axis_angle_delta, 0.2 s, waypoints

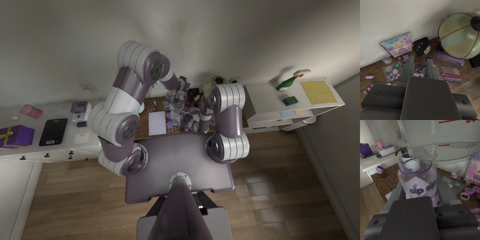R 360 -13 933, 61 77 -16, 79 -62 2, 65. L 494 -95 1103, 56 -36 -75, -55 -83 -1, 26. Camera 0 -7 1734, 37 -4 -93, -11 -99 0

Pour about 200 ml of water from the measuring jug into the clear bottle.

right position: -0.1 0.0 0.2; rotation: 0.06 -1.00 0.03 0.7; gripper: 5.6
left position: 0.2 0.0 0.1; rotation: -0.14 -0.88 0.45 0.9; gripper: 2.1
